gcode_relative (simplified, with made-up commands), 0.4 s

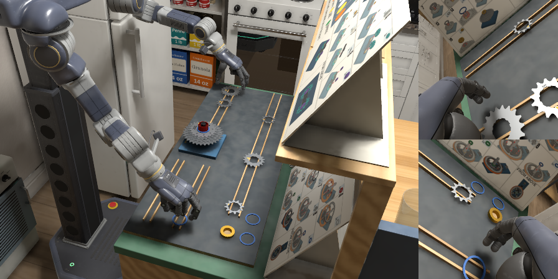R 484 -341 56, 1 0 -100, 100 1 1, 57, tips 15 11 124, 24 83 125, 6 83 125, -10 40 66, -21 39 60. L 433 363 56, 1 0 -100, -100 0 -1, 92, tips 15 7 124, 24 -100 125, 7 -100 125, -9 -40 66, -21 -39 59. Base. Camera 780 -1077 899, -23 76 -61, 95 30 3

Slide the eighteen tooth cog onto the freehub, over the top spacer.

T1 G91 G1 X0.0 Y0.0 Z0.0 A0.0 B0.0 C0.0 S57.2
T2 G91 G1 X0.8 Y0.5 Z-17.6 A0.0 B0.0 C0.0 S88.2
T2 M100 (thumb) -0.1 -4.2 0.9
T2 M100 (index) 0.2 2.3 0.1
T2 M100 (middle) 0.1 2.0 0.4
